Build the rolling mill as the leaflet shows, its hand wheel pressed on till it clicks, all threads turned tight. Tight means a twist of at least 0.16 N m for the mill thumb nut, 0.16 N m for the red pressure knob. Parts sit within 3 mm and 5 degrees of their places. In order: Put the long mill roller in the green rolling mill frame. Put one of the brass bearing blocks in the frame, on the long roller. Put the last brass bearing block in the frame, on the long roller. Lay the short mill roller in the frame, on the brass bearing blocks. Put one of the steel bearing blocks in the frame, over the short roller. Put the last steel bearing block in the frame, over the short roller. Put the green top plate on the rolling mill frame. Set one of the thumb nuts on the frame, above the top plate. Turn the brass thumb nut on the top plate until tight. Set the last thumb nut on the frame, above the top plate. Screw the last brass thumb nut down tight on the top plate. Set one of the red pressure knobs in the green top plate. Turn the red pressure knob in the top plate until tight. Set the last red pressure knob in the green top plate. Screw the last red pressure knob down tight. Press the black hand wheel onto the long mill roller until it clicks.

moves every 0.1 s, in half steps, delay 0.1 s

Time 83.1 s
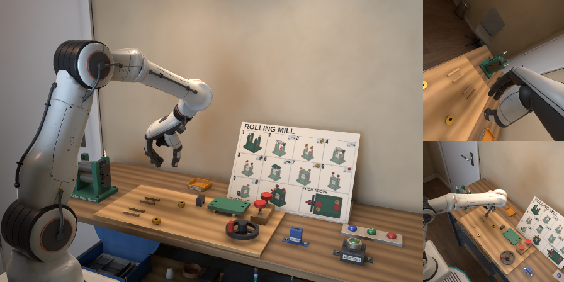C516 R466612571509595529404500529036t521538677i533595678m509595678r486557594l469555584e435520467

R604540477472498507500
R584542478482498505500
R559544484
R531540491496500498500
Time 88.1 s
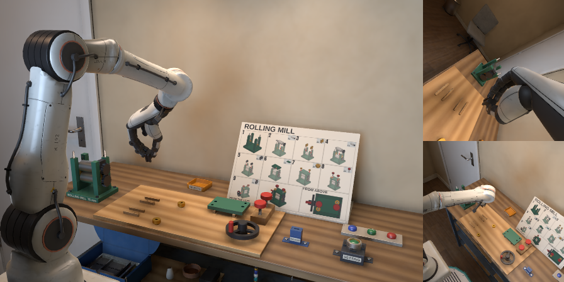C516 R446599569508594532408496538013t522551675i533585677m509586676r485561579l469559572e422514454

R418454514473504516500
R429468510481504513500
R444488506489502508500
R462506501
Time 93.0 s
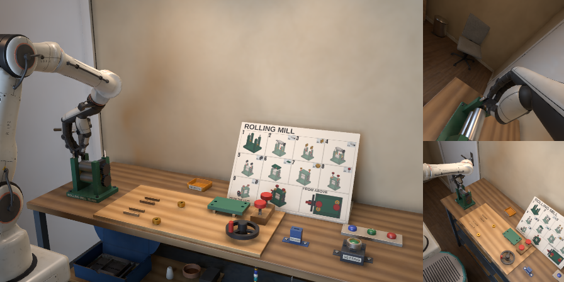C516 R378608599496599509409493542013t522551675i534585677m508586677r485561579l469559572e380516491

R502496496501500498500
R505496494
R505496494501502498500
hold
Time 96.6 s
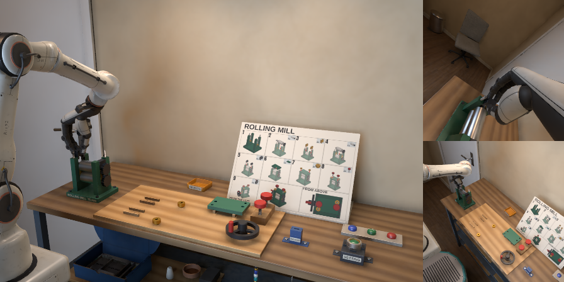C516 R378609599498599512411493544013t521551675i533584677m508586677r485561579l469559572e379516488

R496498500
R496500500
R498502499
R502502496
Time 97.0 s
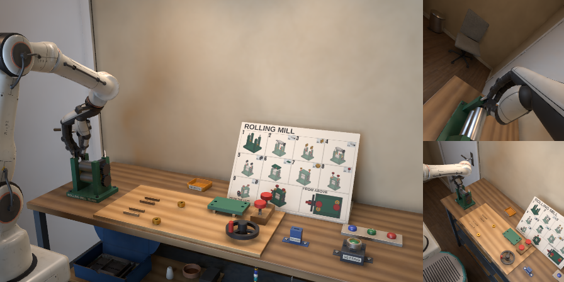C516 R378609599499599512411494544013t521551675i533584677m508586677r485561579l469559572e379516489

hold
hold
R501498498
hold
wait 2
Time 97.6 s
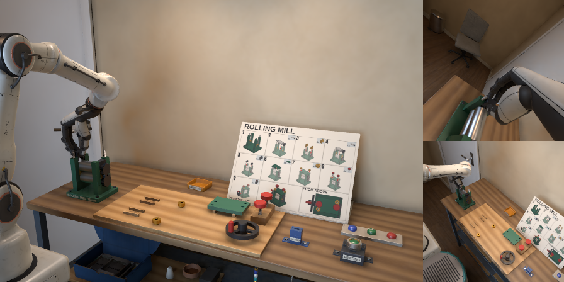C516 R378610599499599512411493544013t521551675i533584677m508586677r485561579l469559572e379516489

R501506498
R501516498
R502518496
R502512496t503522492i498487496m500490496
Rt501508498i499496499m500497499
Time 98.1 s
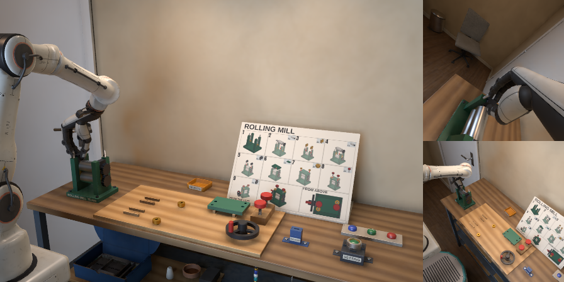C516 R378613599499599512411493544013t521551675i533584677m508586677r485561579l469559572e379516490

Rt500499500i500501500m500501500l500500501
R501502498t500498500l500500501
Rt500498500i500501500m500501500l501500500
Rt500497500i500502499m500502499l501500500
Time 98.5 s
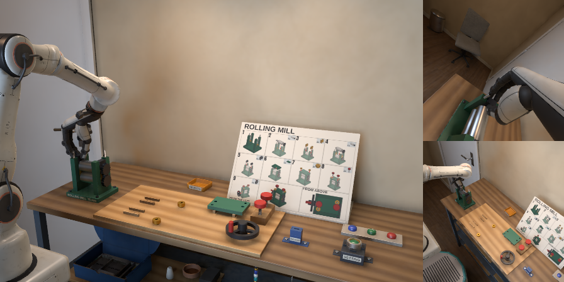C516 R378614599499599512411493544016t521550675i533587677m508588677r485561579l468559573e379516490

Rt500497500
Rt500496500
hold
Rt500496501i500499500m500499500
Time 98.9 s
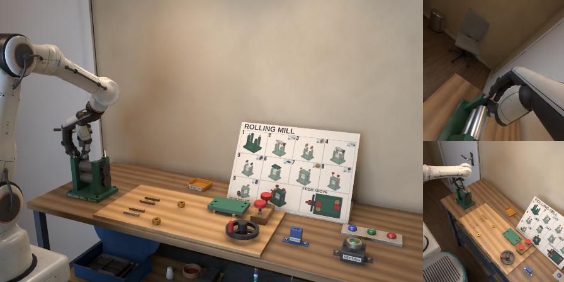C516 R378614599499599512411493544019t521549674i533588676m508590676r485561579l469559572e379516490

Rr501500500l499500500
hold
hold
R502486496t499496501
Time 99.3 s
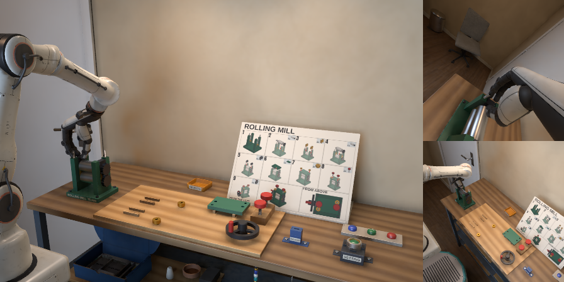C516 R378614599499599512411493544020t521547674i533588676m508589676r486561579l467559572e379516490

R502468496t499490502i500505501m500505501r499499502l502499503
R506446492t500486502i500512501m500511501r499498506
R516438485500502500500t501483501i500518501m501517501r500498505l502497508
R538444467500508500500t501482501i500520501m501519501r500498509l501499504
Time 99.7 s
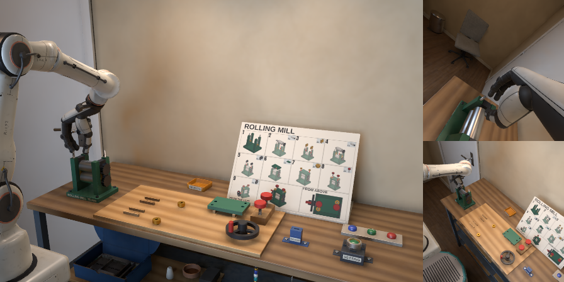C516 R379606598499599512411493544039t520536676i533595677m508596677r485559583l469558575e379515488

R559456446502514501500t501482500i500519500m501519500r500500505
R580472430506524501500t500482500i500518500m500518500r500501505l500500502
R593488427511532501500t500485500i500515500m500515500r500500503
R603500430514536498500t500490500l500500502
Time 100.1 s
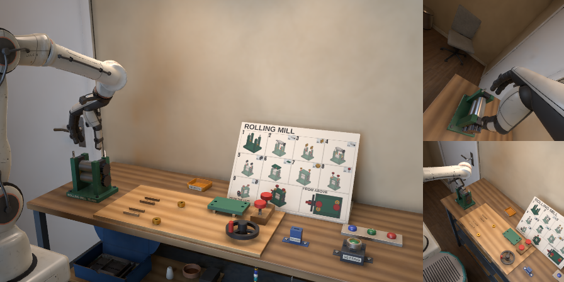C516 R393598587500599516418491556085t521514677i533620678m509620678r486559590l469557580e377513476

R606508436516538494500r500499502l501500502
R610514442518540491500m500501500r500499502l501500502
R612516447518540491500l501500502
R612518452515540492500l500500502
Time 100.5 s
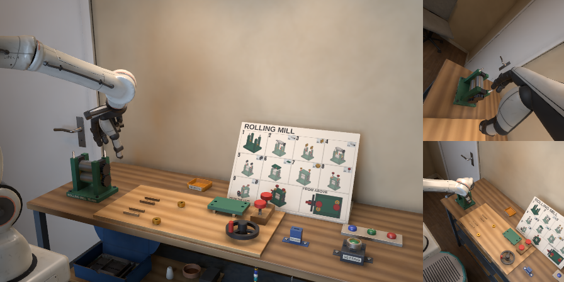C516 R417599574509595529437483576098t521507677i533626678m509626678r486558593l469556583e370511463

R612518456512540493500l500499502
R616520458510542494500
R616520462504540497500l501499501
R618522466499540502500l501500500
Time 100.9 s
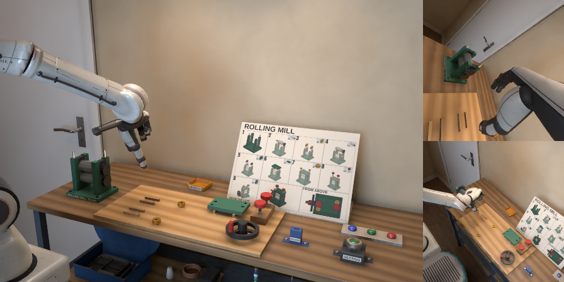C516 R442603565521592533462476589099t521507677i533626678m509626678r486557594l469555585e367511461

R621522469497540507500
R620522471492540512500
R621522474488540516500
R623524479484540519500
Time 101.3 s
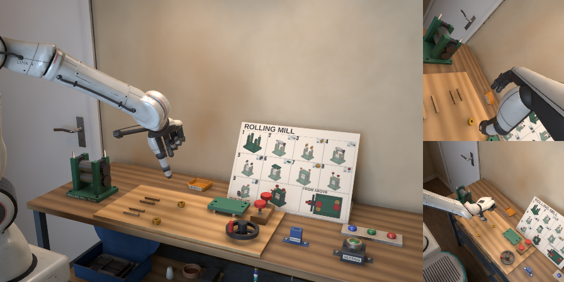C516 R468608557520595523491478597099t521507677i533626678m509626678r486557594l470556585e377512466

R625526485483540521500
R629530491482542523500
R626536496483540521500
R615540502487534514500
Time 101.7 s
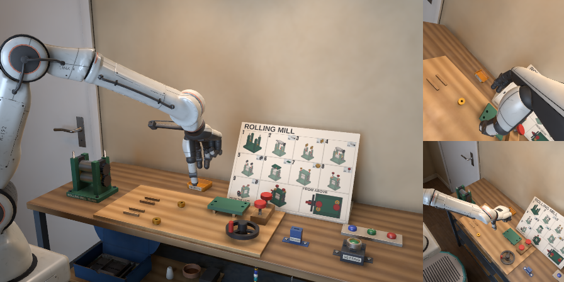C516 R495614553506600507524492597099t521507677i533626678m509626678r486557594l470556585e397516475

R600544504492526507500
R578544504495518502500
R555546502498510499500
R530538503
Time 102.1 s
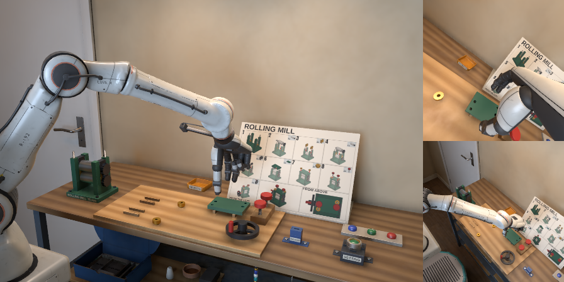C516 R514624553498600500540501592099t521507677i533626678m509626678r486557594l470556585e415526482

R513528502
R502514501
hold
hold
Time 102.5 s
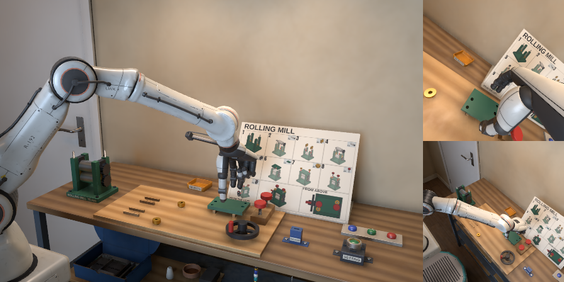C516 R517629553499600500541500591099t521507677i533626678m509626678r486557594l470556585e419529483

hold
hold
hold
R495498502
hold
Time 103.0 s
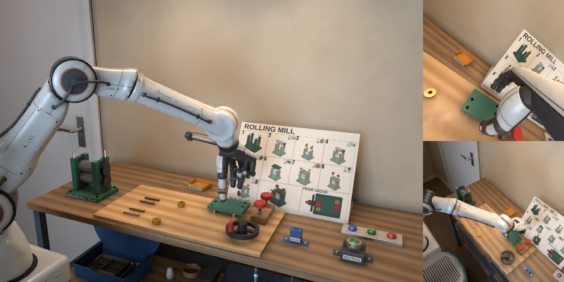C516 R517629553500600500541500591099t521507677i533626678m509626678r486557594l470556585e419529483

hold
hold
R496512498
R494530499
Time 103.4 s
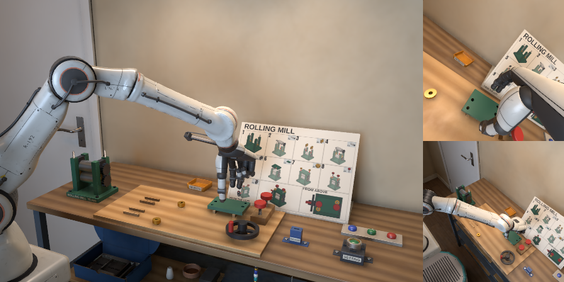C516 R517629554500600500541500591099t521507677i533626678m509626678r486557594l470556585e419529483

R494544499
R496548500t500503500i500497500m500497500
R496540498t500506500i500495500m500495500
R498524499i500495500m500495500
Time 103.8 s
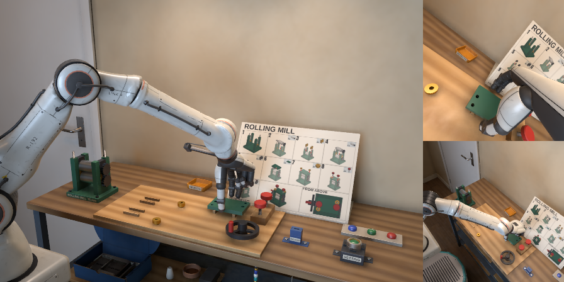C516 R516639554499600500541500591096t521508677i533625678m509625678r486557594l470556585e421531484

R498508499501502498500t500505500i500498500m500498500
Rt501517499i500492500m500492499r500500497l500500497
Rt500505500i500497500m500497500r500500499l500500499
Rt500514499i500492500m500492499r500500497l500500497
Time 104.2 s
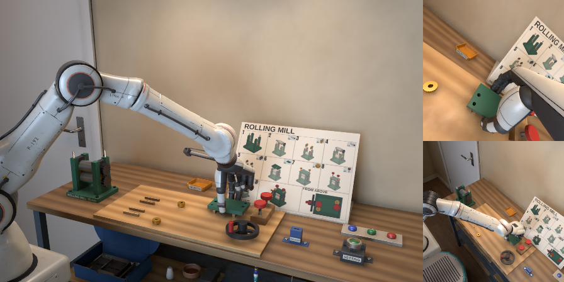C516 R516642554500600500541500591080t522517676i533618678m509618677r486557592l470556583e422532485

Rt501525497i499489499m500489498r500500496l501501497
Rt503541492i499480498m499481496
Rt503542491i499480498m499481496r500500496l501501496
Rt503546489i498475496m499476495r500501496l501501497
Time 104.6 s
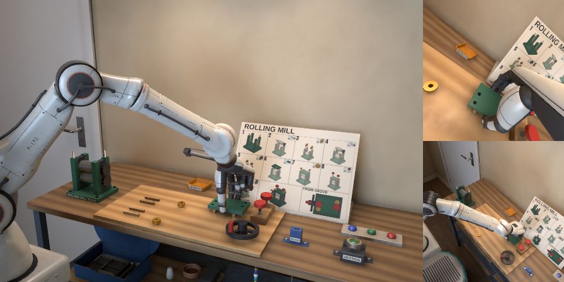C516 R516642554500600500541499591074t522520676i533615678m509616677r486557588l470557580e422532485

Ri498474496r500501496l501501497
Rr500501496l500501497
Rr499501496l500501497
hold
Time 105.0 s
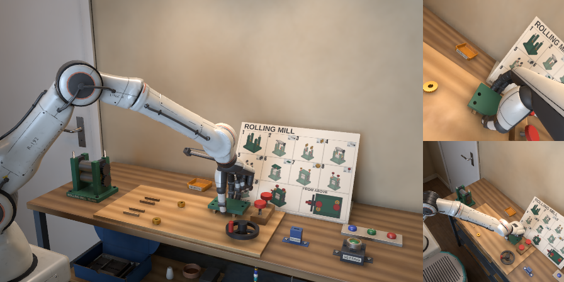C516 R516642554500600500541500591073t521520677i533615678m509615677r486558584l470558576e422532485

Rr499501497l500501497
hold
Rt504546488r500502498
R497496496
hold
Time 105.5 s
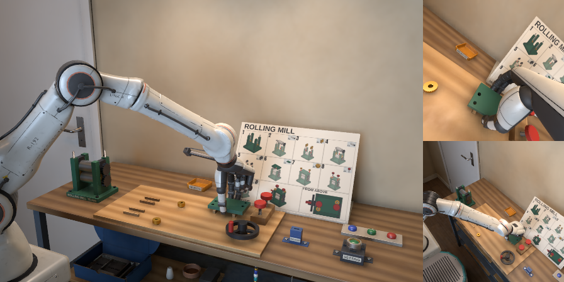C516 R516642554500600500541500591073t521520677i533615678m509615677r486559580l469559572e422532485

hold
hold
R498486499
R496474498
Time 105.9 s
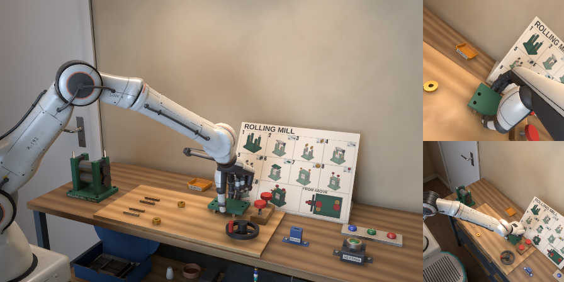C516 R516642553500600500541500591073t522521677i533615678m509615678r486560580l469559572e422532484

R497456501
R495440502
R482428505
R465428508
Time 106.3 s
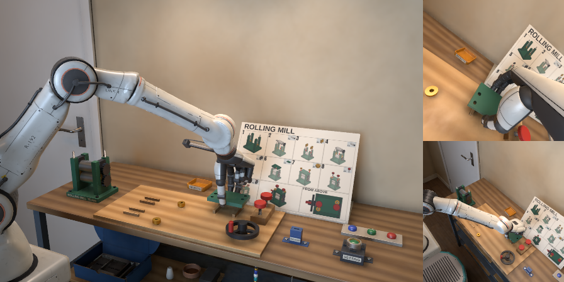C516 R515633554500600501541499591073t522520677i533615678m509615678r486560580l469559572e419529483

R446434516
R430440522
R412444526
R405446527
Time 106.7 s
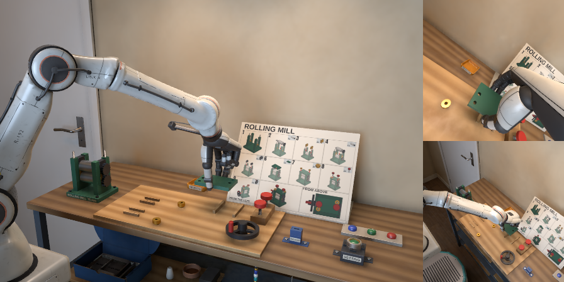C516 R503620558501600501541499591073t522520677i533615678m509615678r486560580l469559572e408522481

R402452528
R399456529
R399460531
R399460531
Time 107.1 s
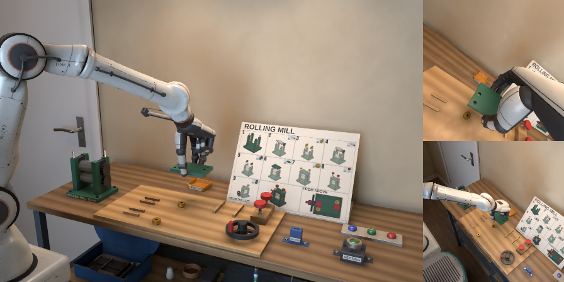C516 R481612564501600501542499591073t522520677i533615678m509615678r486560580l469559572e392515477

R399462529
R399464529
R399466529
R397466530
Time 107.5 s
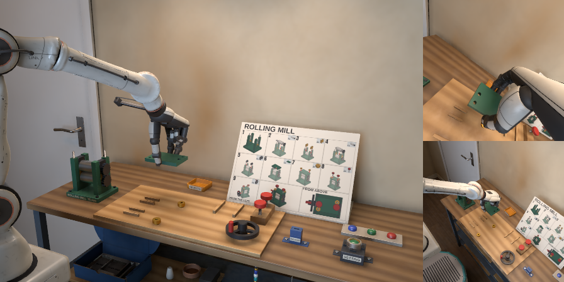C516 R459605572501600501542499591073t522520677i533615678m509615678r486560580l469559572e379512471

R399466529
R399466529
R399468531
R399470531
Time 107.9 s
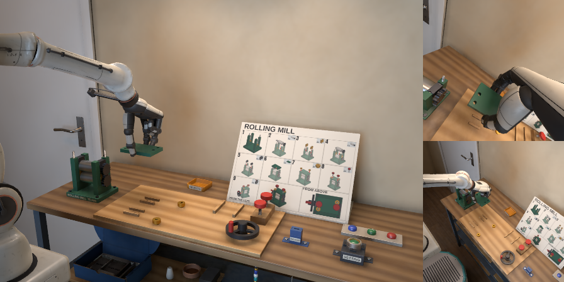C516 R437599579501600501542499591073t522520677i533615678m509615678r486560580l469559572e371511464

R397470530
R398472528
R397476530
R399480531
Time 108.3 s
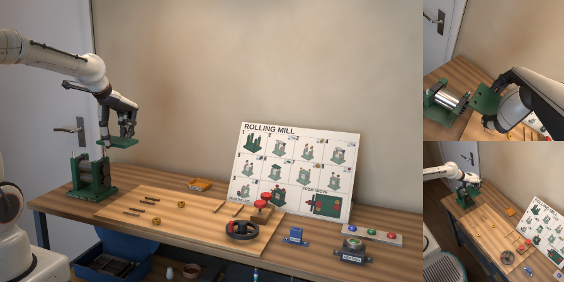C516 R415594586501600501542499591073t522520677i533615678m509615678r486560580l469559572e368511459

R407488528
R415494525
R431504520
R447514514
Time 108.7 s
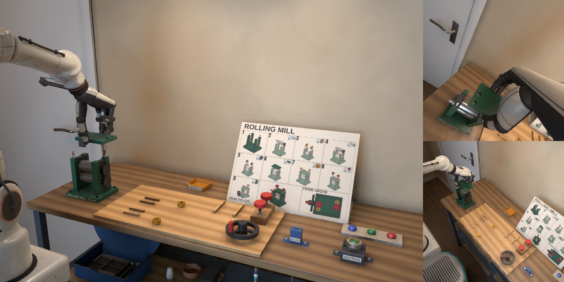C516 R395593592501600501541499591073t522520677i533615678m509615678r486560580l469559572e369511459

R467526509
R483530503
R494522499
R499512497t502546488r499501499
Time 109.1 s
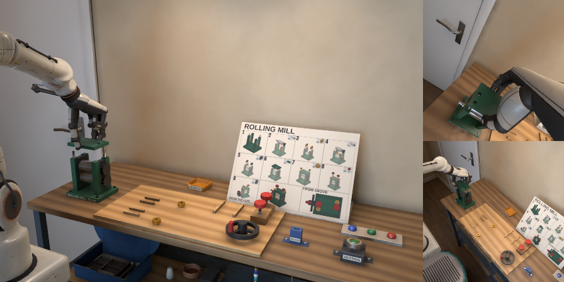C516 R388600594500600500541499591073t522520677i533615678m509615678r486560580l469559572e370511461

R502502496
R502500496502500501500
hold
R501496498
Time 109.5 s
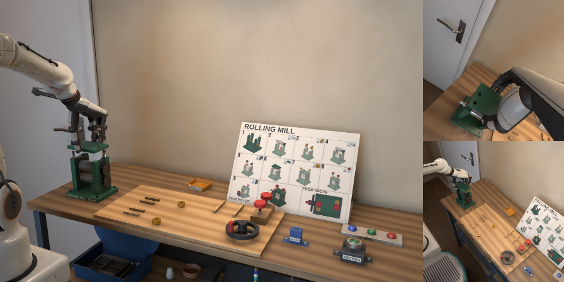C516 R388602594500600501541499591073t521520677i533615678m509615678r485561579l469559572e370511462

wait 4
R502494496
R504494497
R504494497
hold
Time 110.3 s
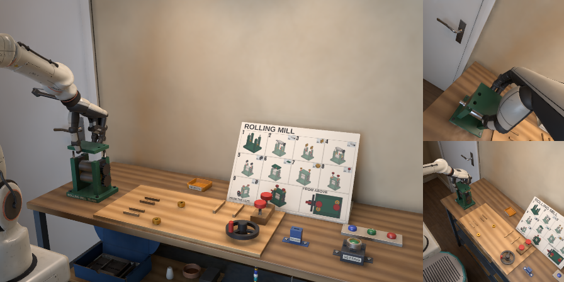C516 R388603594500600501541499591073t521520677i533615678m509615678r485561579l469559572e370511462

hold
R502498496498500499500
R504502495497500496500
hold
R502496496
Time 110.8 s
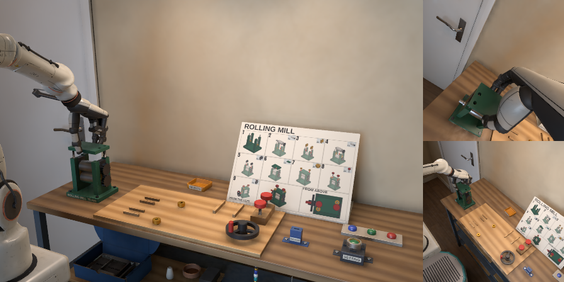C516 R389603594501600500541499591073t521520677i533615678m509615678r485561579l469559572e370511463

hold
hold
R499498497498500499500
R498504499
R498506499
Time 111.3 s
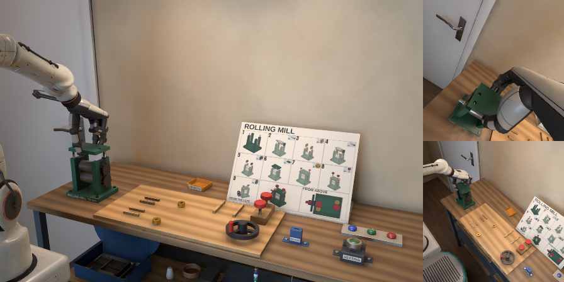C516 R389604594502600499541500591073t521520677i533615678m509615678r485561579l469559572e370511463

R499506497
hold
R501494498501500498500
hold
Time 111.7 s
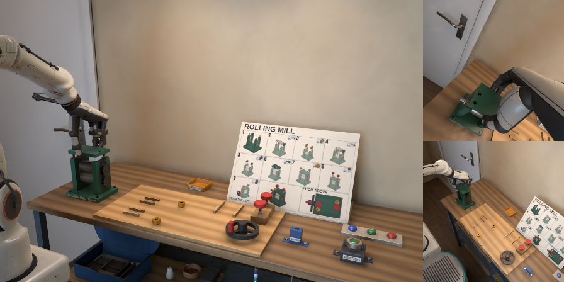C516 R388606594502600499541500591073t521520677i533615678m509615678r485561579l469559572e370511464

hold
hold
R501502498502500501500
R501512498
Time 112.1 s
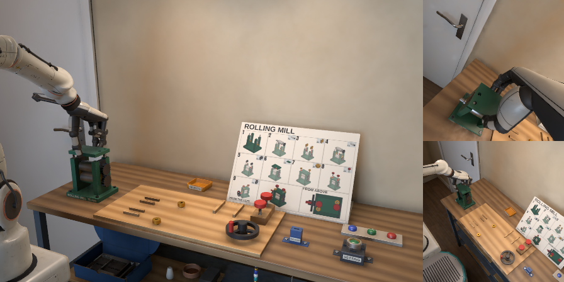C516 R388606594502600499541500591073t521520677i533615678m509615678r485561579l469559572e370511464

R501518498
R501520498
R501522498
R501522498
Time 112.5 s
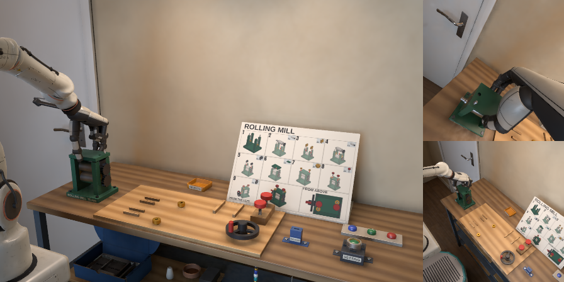C516 R388611594502600500541500591073t521520677i533614678m509614678r485561579l469559572e370511465

R502530496
R502538496
hold
hold
